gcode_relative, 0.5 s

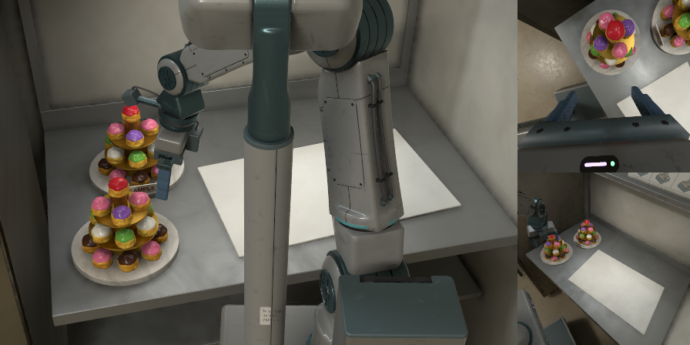R 364 320 233, 3 17 -99, 99 -16 0, 95. Camera -719 163 1068, 79 0 -61, 0 -100 1

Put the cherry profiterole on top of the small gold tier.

M2
